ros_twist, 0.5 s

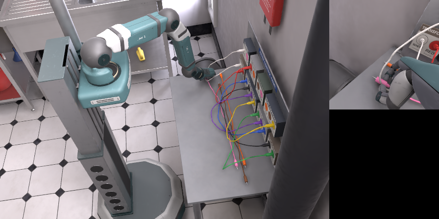R 511 346 8, -5 37 -93, 99 14 0, 3, tips 17 33 106, 19 58 108, 7 45 64. Camera 326 -975 1359, -4 64 -76, 99 -9 -13

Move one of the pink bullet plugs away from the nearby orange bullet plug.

twist: {linear: {x: -0.009, y: -0.002, z: -0.022}, angular: {x: -0.01, y: 0.00, z: 0.01}}
gripper: {position: 0.023}
thumb: {thumb_x: -0.005, thumb_y: -0.038, thumb_z: 0.005}
index: {index_x: -0.006, index_y: 0.043, index_z: 0.004}
middle: {middle_x: 0.000, middle_y: 0.000, middle_z: 0.012}
